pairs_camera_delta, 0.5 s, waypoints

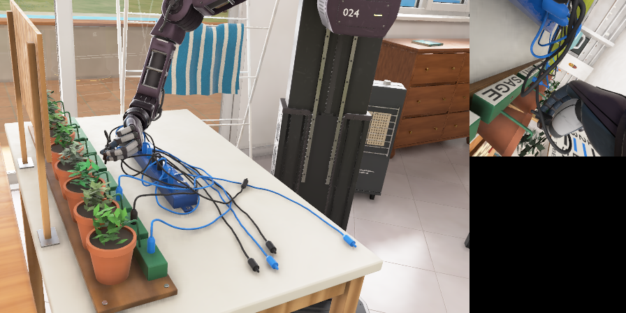R -288 -7 1023, -71 45 -54, 70 34 -63, 8, tips 12 30 104, 19 50 105, 5 49 105, -8 36 47, -18 35 43. Base. Camera 536, 9 -91 -40

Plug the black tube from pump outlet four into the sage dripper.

position x=+0 y=-1 z=-1 rotation rx=-0.3 ry=+0.0 rz=+0.1 grip=-8 thumb thumb_x=+4 thumb_y=+23 thumb_z=-10 index index_x=-2 index_y=-13 index_z=-5 middle middle_x=+0 middle_y=-10 middle_z=-5 ring ring_x=-1 ring_y=+0 ring_z=+0 little little_x=+0 little_y=+0 little_z=+0 | base forward=+0 left=+0 turn_left=+0.0
